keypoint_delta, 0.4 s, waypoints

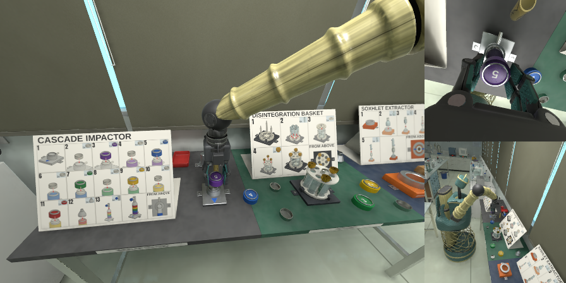R 13 368 375, 0 100 0, 100 0 9, 53. Base. Camera 472, 0 51 86, 100 0 0

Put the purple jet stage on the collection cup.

R493516515507501502492501500
